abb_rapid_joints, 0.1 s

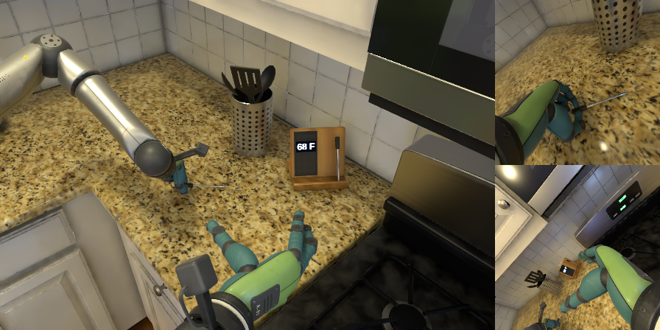R joints 37 45 -16 128 58 -55 99, 523 -119 325, 22 96 -19, 97 -24 -6, 96, tips 15 -12 123, 21 106 124, 4 106 125, -13 107 122, -28 104 102. L joints 101 49 -124 114 -124 90 -27, 512 316 25, 20 -4 -98, -21 -98 -1, 1, tips 18 -34 106, 19 -56 108, 7 -44 65, -10 -42 58, -22 -41 53. Camera 381 -425 706, 30 71 -64, 92 -39 0
T_ROB_R: MoveAbsJ [36.6,44.8,-15.8,128.2,58.2,-55.4,98.9], vmax, fine, tool0;
T_ROB_R: g_MoveTo 96.0;
T_ROB_R: Set_thumb [14.9,-12.0,123.1];
T_ROB_R: Set_index [21.1,105.6,124.2];
T_ROB_R: Set_middle [3.9,106.3,125.3];
T_ROB_R: Set_ring [-12.6,106.7,121.6];
T_ROB_R: Set_little [-28.1,104.4,102.2];
T_ROB_L: MoveAbsJ [101.4,49.2,-124.2,114.2,-123.8,89.5,-27.4], vmax, fine, tool0;
T_ROB_L: g_MoveTo 1.2;
T_ROB_L: Set_thumb [18.0,-34.0,106.3];
T_ROB_L: Set_index [18.9,-56.4,108.2];
T_ROB_L: Set_middle [6.8,-44.0,65.3];
T_ROB_L: Set_ring [-9.7,-41.7,58.4];
T_ROB_L: Set_little [-21.7,-40.9,53.1];

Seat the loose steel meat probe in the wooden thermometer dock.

T_ROB_L: MoveAbsJ [102.8,46.8,-123.6,108.7,-121.2,86.6,-39.8], vmax, fine, tool0;
T_ROB_L: g_MoveTo 0.1;
T_ROB_L: Set_thumb [18.0,-35.4,105.9];
T_ROB_L: Set_index [19.5,-53.5,107.0];
T_ROB_L: Set_middle [6.8,-44.0,67.1];
T_ROB_L: Set_ring [-9.7,-41.7,60.4];
T_ROB_L: Set_little [-21.6,-40.8,54.0];
